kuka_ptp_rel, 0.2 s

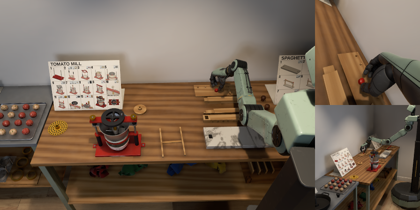R joints -2 46 54 18 -68 -38, 835 103 855, 4 -6 -100, 80 60 0, 27, tips 20 33 148, 31 79 150, 8 80 150, -13 48 80. Torso joints 606. Base. Camera -423 374 1948, 70 7 -72, 8 -100 -2

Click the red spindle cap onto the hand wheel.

PTP_REL {A1 0.01, A2 -0.21, A3 -2.42, A4 0.39, A5 2.51, A6 -0.93}
GRIP(27.6)
